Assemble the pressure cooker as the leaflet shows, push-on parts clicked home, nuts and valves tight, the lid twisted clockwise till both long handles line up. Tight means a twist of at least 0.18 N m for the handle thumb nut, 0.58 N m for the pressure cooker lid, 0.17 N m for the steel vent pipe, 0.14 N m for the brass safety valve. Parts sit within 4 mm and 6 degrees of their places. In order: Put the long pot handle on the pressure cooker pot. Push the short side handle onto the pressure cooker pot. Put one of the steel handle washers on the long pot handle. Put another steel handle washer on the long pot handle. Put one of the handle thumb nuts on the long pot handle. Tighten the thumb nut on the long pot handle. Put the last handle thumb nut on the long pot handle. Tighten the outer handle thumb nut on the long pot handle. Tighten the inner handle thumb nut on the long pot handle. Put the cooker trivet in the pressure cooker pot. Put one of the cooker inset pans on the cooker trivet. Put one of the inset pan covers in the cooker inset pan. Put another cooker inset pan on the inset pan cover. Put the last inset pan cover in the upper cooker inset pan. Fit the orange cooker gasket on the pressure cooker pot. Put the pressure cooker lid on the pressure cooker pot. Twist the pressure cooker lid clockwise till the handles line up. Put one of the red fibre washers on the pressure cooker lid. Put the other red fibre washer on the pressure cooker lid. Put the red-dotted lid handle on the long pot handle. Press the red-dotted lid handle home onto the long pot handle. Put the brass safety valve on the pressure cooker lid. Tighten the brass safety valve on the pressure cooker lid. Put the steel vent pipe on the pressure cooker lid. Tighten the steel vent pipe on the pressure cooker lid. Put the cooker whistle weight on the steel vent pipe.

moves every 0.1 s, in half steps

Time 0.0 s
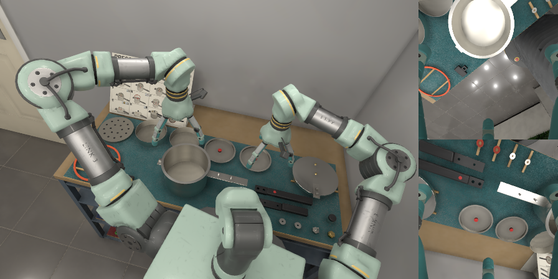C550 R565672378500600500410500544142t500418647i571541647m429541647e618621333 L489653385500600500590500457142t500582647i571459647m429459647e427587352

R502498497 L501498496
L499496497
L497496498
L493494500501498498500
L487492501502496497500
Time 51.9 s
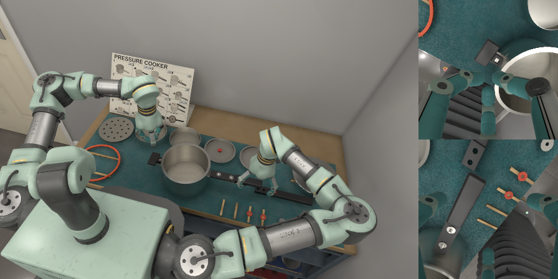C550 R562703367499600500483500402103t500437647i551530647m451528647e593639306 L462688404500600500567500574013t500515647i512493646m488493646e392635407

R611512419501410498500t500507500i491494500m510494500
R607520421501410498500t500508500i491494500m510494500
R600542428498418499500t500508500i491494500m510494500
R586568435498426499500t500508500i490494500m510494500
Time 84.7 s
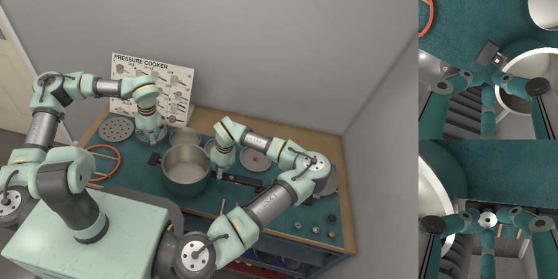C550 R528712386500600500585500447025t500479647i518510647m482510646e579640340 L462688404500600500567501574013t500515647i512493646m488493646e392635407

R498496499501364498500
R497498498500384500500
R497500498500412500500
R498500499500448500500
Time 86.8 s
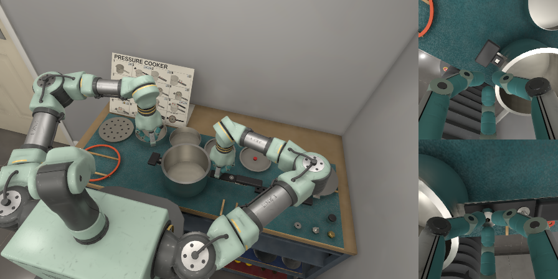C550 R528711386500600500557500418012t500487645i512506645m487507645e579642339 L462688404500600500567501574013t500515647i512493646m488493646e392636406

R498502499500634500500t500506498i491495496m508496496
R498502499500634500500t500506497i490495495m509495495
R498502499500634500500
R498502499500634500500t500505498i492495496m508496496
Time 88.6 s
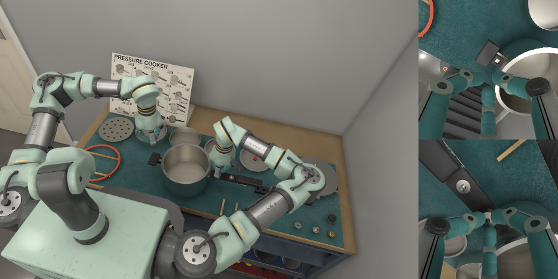C550 R528712386500600500401500486014t500486645i514505645m488509645e580654339 L462688404500600500567500574013t500515647i512493646m488493646e392636406

Rt500483502i513511502m486506502
R499498497t500491501
Ri504503500
Ri501500500
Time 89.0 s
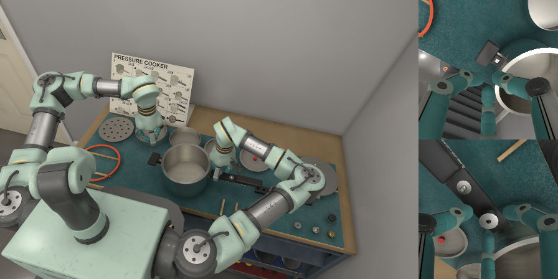C550 R528712386500600500401500486044t500470647i526515647m475514646e580654339 L462688405500600500567501574013t500515647i512493646m488493646e392636406

R498494499
R498482499t500501500
R499464497500498500500
R512446489500492500500
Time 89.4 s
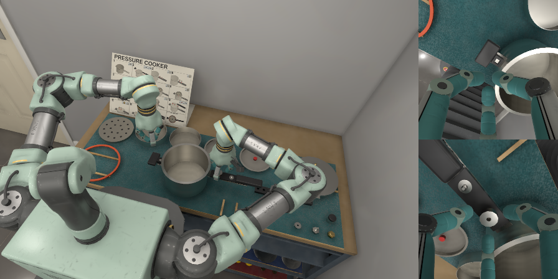C550 R528710386500600500401500486044t500470647i526515647m474514646e580653339 L462688405500600500567501574013t500515647i512493646m488493646e392636406

R532440478500484500500
R569460460500472500500
R599486444500458500500
R620506431500450500500
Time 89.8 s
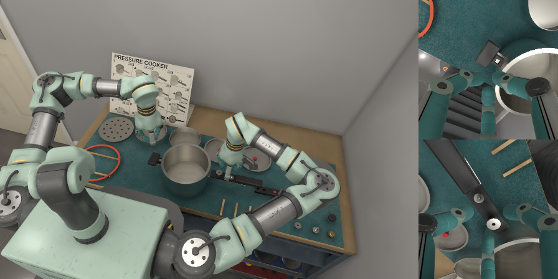C550 R538702381500600500404500471044t500470647i526515647m474514646e586648329 L462688405500600500567500574013t500515647i512493646m488493646e392636406

R623508429500446500500
R622508428499446497500
R621508430499446497500
R620510431499446497500
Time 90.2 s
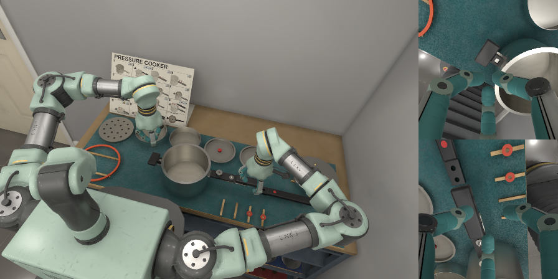C550 R561704368500600500419500441044t500470647i526515647m474514646e594648306 L462688404500600500567501574013t500515647i512493646m488493646e392636406

R621514433498446499500
R618526433498448499500
R616540434501448498500
R609556436501450498500
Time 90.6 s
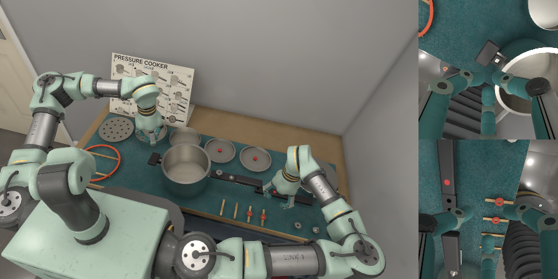C550 R582709356499600500442500419044t500470647i526515647m474514646e595651286 L462688404500600500567500574013t500515647i512493646m488493646e392636406

R604564440501454498500
R592564447498458499500
R579558455499464497500
R557544466501474498500
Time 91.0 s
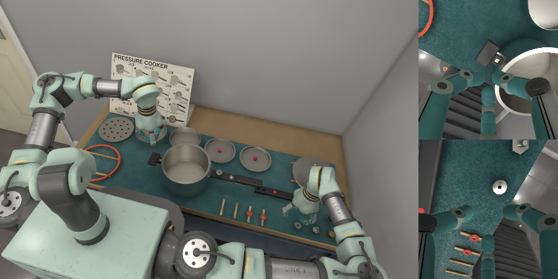C550 R600721346499600500466500406044t500470647i526515647m474514646e594653276 L462688404500600500567501574013t500515647i512493646m488493646e392636406

R536532476501484498500
R515514489
hold
hold
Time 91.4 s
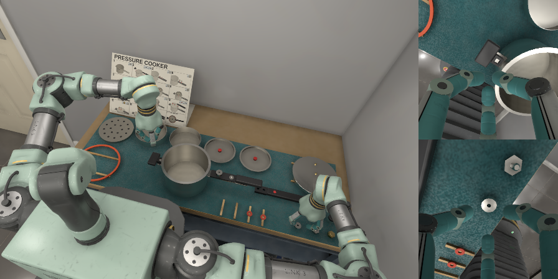C550 R605726343500600500473500404044t500470647i526515647m474514646e594654274 L462688404500600500567501574013t500515647i512493646m488493646e392636406

R498496499
hold
R498498499500498500500
R499508497
R499520497
R499536497
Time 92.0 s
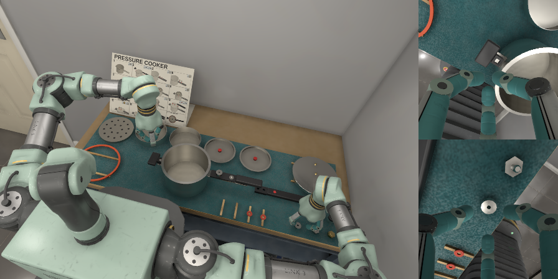C550 R605727343500600500473500404044t500470647i526515647m474514646e594654274 L462688404500600500567501574013t500515647i512493646m488493646e392636406

R499546497
R499544497
R499534497
R498524499
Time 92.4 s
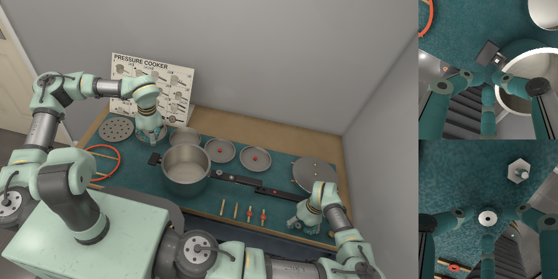C550 R605735343500600500473500404044t500470647i526515647m474514646e594655276 L462688404500600500567501574013t500515647i512493646m488493646e392636406

R497518498
R497510498
hold
R498498499
hold
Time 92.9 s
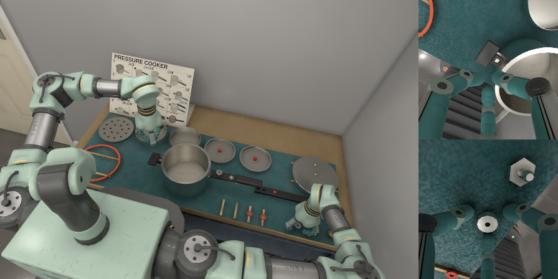C550 R605738343500600500473500404044t500470647i526515647m474515646e594656277 L462688404500600500567500574013t500515647i512493646m488493646e392636406

hold
Rt500509500i493496500m507496500
Rt500513500i490494500m510495500
Rt500513500i489494500m511494500
Rt500506500i493496500m505498500
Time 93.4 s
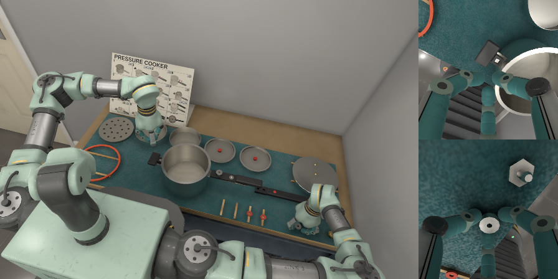C550 R606738343500600500473500404024t500483647i519511647m483510647e594656277 L462688404500600500567500574013t500515647i512493646m488493646e392636406

Rt500503500i494497500m505497500
Rt500504498i495497498m504498498
Rt500511495i487492493m512493494
Rt500516492i480488488m518489489
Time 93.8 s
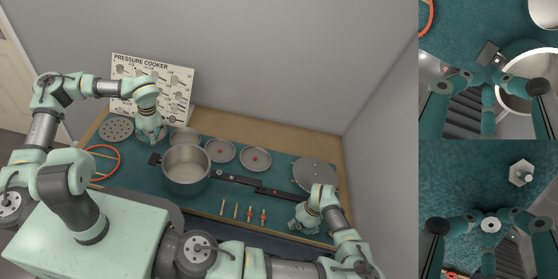C550 R606738343500600500473500404020t500485646i517510647m484509646e594656277 L462688404500600500567501574013t500515647i512493646m488493646e392636406

R496494499m518489489
R497484498t500516492i479488488m520489488
R498464499t500516491i479487487m521489487
R498442499
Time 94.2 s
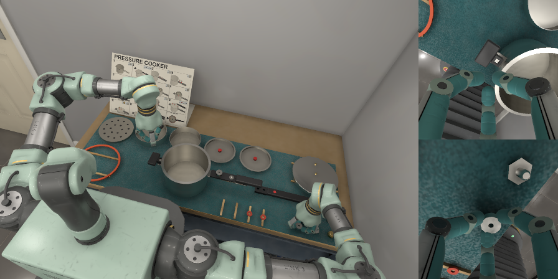C550 R605735343500600500473500404018t500486646i517511646m485507646e594655276 L462688405500600500567501574013t500515647i512493646m488493646e392636406

R487424505500492500500m521490487
R466410518500478500500t500511495i485489492m515494493
R440408534500460500500
R416412549500444500500e506482545
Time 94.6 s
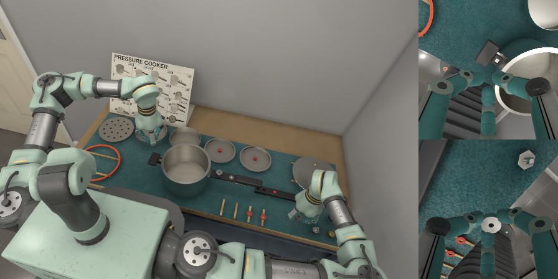C550 R599720347500600500489500401019t500486646i517510647m485508646e594654275 L462688404500600500567501574013t500515647i512493646m488493646e392636406

R400422558500434500500t500513494i483488490m518493491e506476565 Le504498501
R392428562498428499500t500513493i482488489m518492490
R388438564498426499500
R384448566500422500500
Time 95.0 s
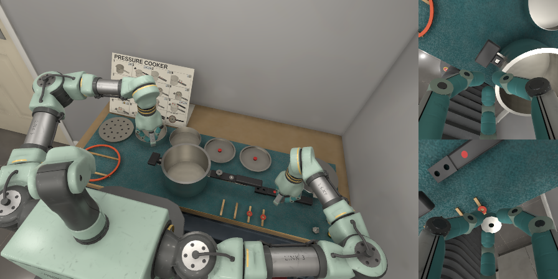C550 R580708358501600500533500405018t500486646i517510647m485508646e595649287 L462688405500600499567501574013t500515647i512493646m488493646e392635407

R380460569499420502500t500514493i481487489m519492490
R379468570499420502500e485468614
R379474570500418500500
R379478570502418501500i480487488m519492489
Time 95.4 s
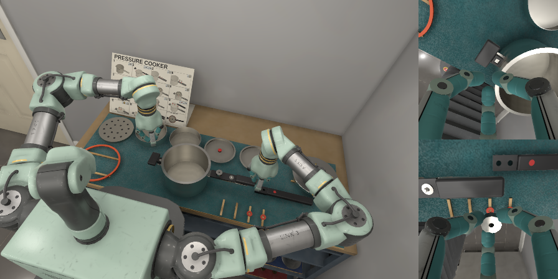C550 R559703371501600500574499433018t500486646i518510647m485508646e593644307 L462688405500600500567501574013t500515647i512493646m488493646e392635406

R383484565502422501500
R394488559502432501500
R419500544500448500500
R450512527500466500500
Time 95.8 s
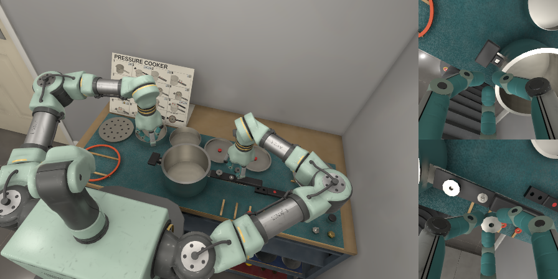C550 R542702382501600500595499468018t500486646i518510647m486508646e587640326 L462688405500600500567501574013t500515647i512493646m488493646e392635407

R475518512
R491512503501494503500
hold
hold
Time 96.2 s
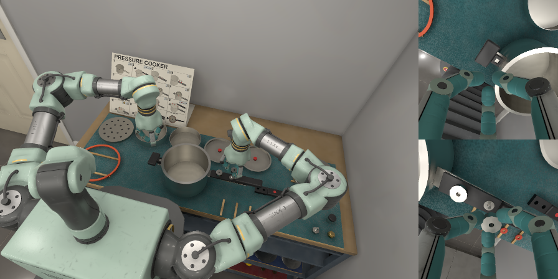C550 R540704383499600500596501472018t500486646i518510647m486508646e585642329 L462688404500600500568501574013t500515647i512493646m488493646e392635406

hold
R497508498501500498500
R495518497
R494532498
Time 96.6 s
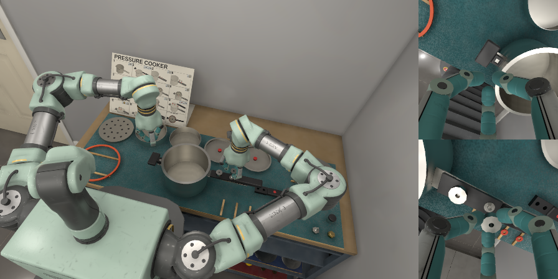C550 R540706383500600500596500472018t500486646i518510647m486508646e586642329 L462688404500600500567501574013t500515647i512493646m488493646e392635406

R496534499503500499500
R496530499
R497522498
R498514499
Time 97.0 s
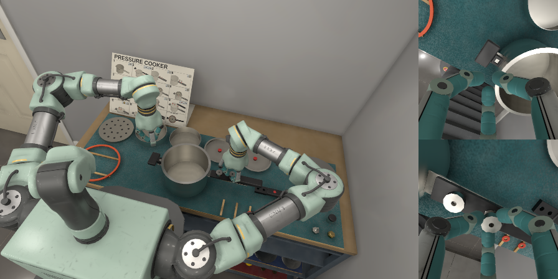C550 R540712383500600501596500472018t500486646i518510647m486508646e586646329 L462688404500600500567501574013t500515647i512493646m488493646e392635407

R498512499
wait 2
Rt500515492i478487487m520492489
Ri477487486m521491488
hold
Rt500512494i483490490m516493492
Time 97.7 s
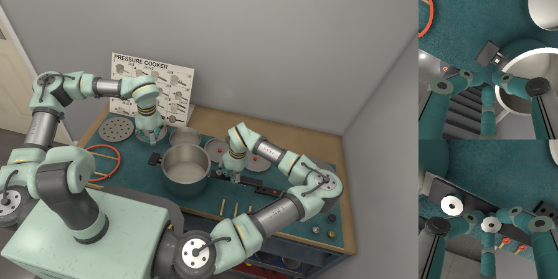C550 R540713383500600501596500472020t500485646i518510647m485509646e586647329 L462688404500600500567501574013t500515647i512493646m488493646e392635407

Rt500504498i494496497m506498497
Rt500499500i501500500m499500500
Rt500498500i502501500m498501500
Rt500497500i502501500m498502500
Ri502501500
hold
Rt500498500i499499500
Rt500498500i498499500
R502490497498500499500t500498500m499500500
R504482498498496499500
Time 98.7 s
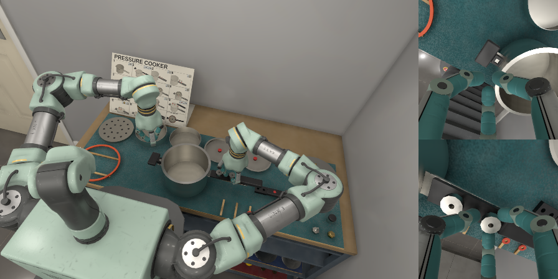C550 R540713383500600501596500472026t500480646i519511647m482511646e586647329 L462688404500600500567501574013t500515647i512493646m488493646e392635407

R506482499498478499500t500499500
R501488498498452499500
R499496497498422499500
R498498499500400500500
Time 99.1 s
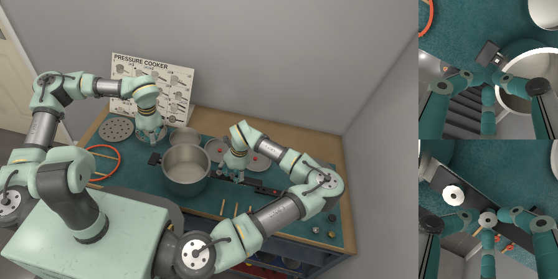C550 R541711383500600500600500497027t500479646i519511647m482511646e586644329 L462688404500600500567501574013t500515647i512493646m488493646e392635407

R498498499500388500500
R498498499500384500500
R497496498498384499500
R497496498498384499500
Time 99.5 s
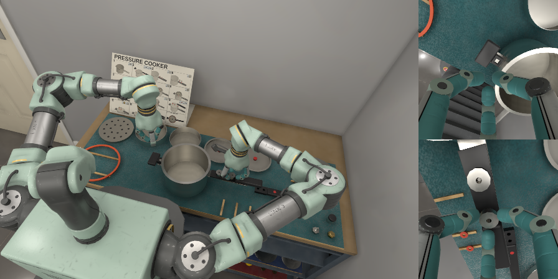C550 R541712383500600500579500562027t500479646i519511647m482511646e585641329 L462688404500600500567501574013t500515647i512493646m488493646e392635407

R498496499500384500500
R498498499500386500500
R498498499500400500500
R498496499500420500500
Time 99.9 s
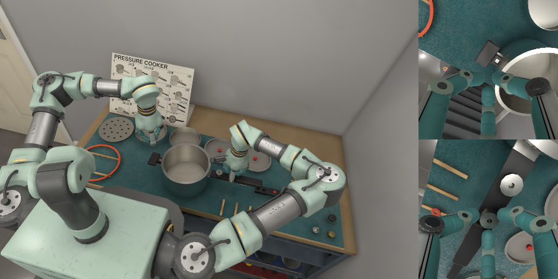C550 R541712383500600500521500598027t500479646i519511647m482511646e585638330 L462688404500600500567501574013t500515647i512493646m488493646e392635407

R497496498500452500500
hold
hold
hold
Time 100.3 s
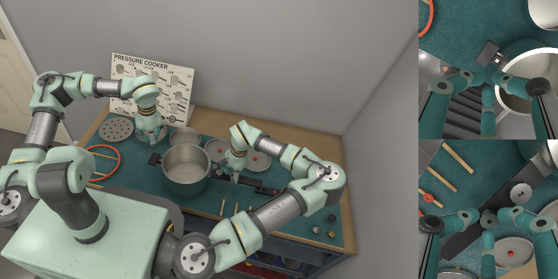C550 R541711383500600500500500600027t500479646i519511647m482511646e584637330 L462688404500600500567501574013t500515647i512493646m488493646e392635407

R498498499t500504500i496498500m503499501
Rt500505500i495497500m503498501
R498500499m504498500
R498500499500502500500t500502499i495497498m504497498
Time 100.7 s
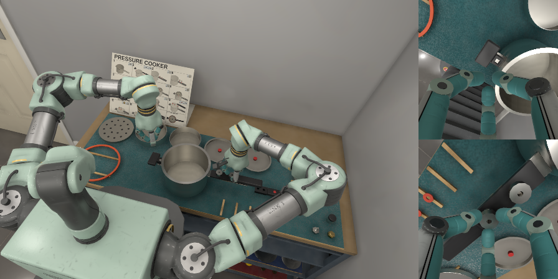C550 R541711383500600500500500600022t500482647i517510648m483510647e584638330 L462688404500600500567501574013t500515647i512493646m488493646e392635407

R499500497500522500500t500511494i484491490m515491491
R499498497500548500500t500518489i475486482m524486483
R499498497500584500500t500520489i473485481m526486482
R498500496500612500500t500515492i476487484m522489485
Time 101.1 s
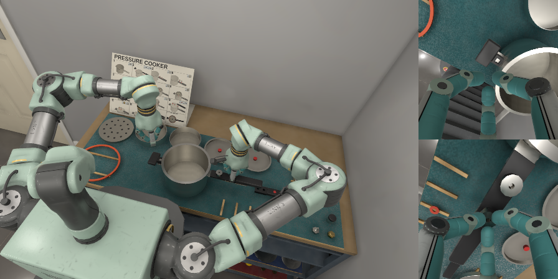C550 R541711383500600500533500595011t500488644i513506645m488506644e585638329 L462688404500600500567500574013t500515647i512493646m488493646e392635407

R498502496500628500500t500515491i476487483m522488484
R497502498500634500500t500516490i475487482m523487483
R497502498500634500500t500517490i474486481m524487482
R498502499500634500500i473486481m525486482e499516504
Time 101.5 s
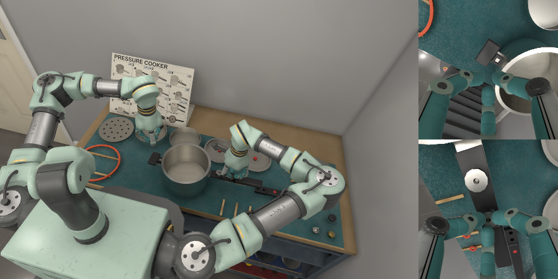C550 R541711383500600500591500541012t500487644i513506645m488506644e585642329 L462688404500600500567500574013t500515647i512493646m488493646e392635407

R498502499500634500500t500518489i473486480m526486481
R498502499500636500500t500519488i472485478m527486479
R498502499500636500500
R498502499500634500500t500520487i470484477m528485478
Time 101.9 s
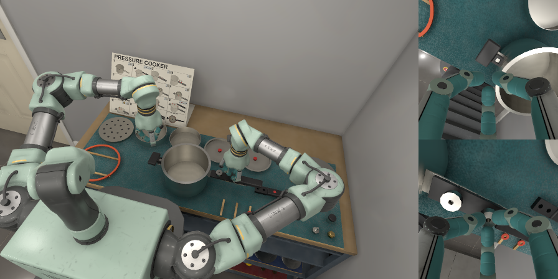C550 R541711383500600500592500461012t500487644i513506645m488506644e586645329 L462688404500600500567500574013t500515647i512493646m488493646e392635406

R500502500500634500500t500521486i469484475m529484476
R500502500500634500500
R500502500501636498500
R501502498501634498500
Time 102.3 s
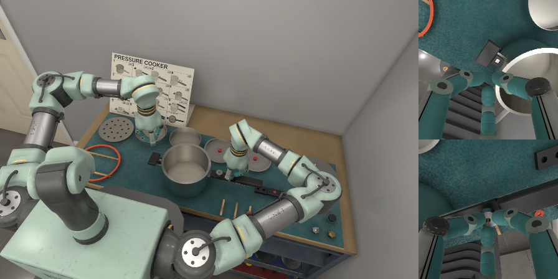C550 R541711383500600500534500406012t500487644i513506645m488506644e586649329 L462688404500600500567500574013t500515647i512493646m488493646e392635406

R501502498502634501500
R501502498502634501500
R501502498500636500500
R501500498500636500500
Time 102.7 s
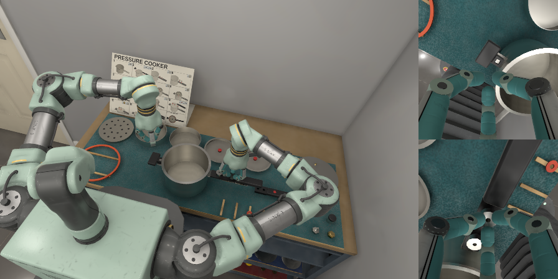C550 R541711383500600500455500411012t500487644i513506645m488506644e586654329 L462688404500600500567500574013t500515647i512493646m488493646e392635406

R499500497500636500500
R501500496501634498500
R501502496500634500500
R502502497500634500500
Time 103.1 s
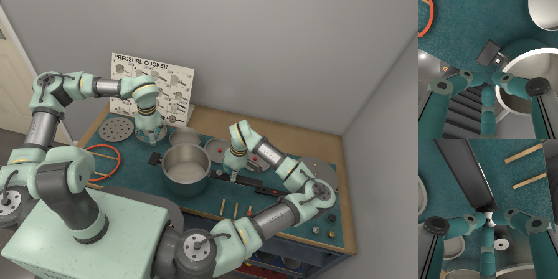C550 R541711383500600500404500472012t500487644i513506645m488506644e586658329 L462688405500600500567500574013t500515647i512493646m488493646e392635406

R502502497500636500500
R499500497500636500500
R499500497500634500500
R499500497500630500500
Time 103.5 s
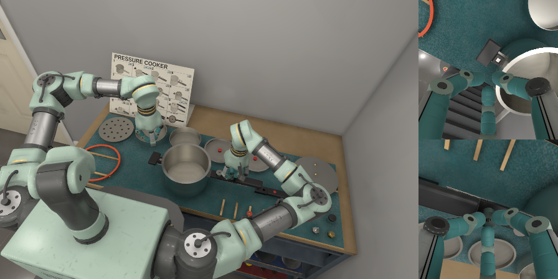C550 R541711383500600500414500551012t500487644i513506645m488506644e585664330 L462688405500600500568500574013t500515647i512493646m488493646e392635406

R499500497500612500500
R499500497500588500500
R499500497500552500500
hold
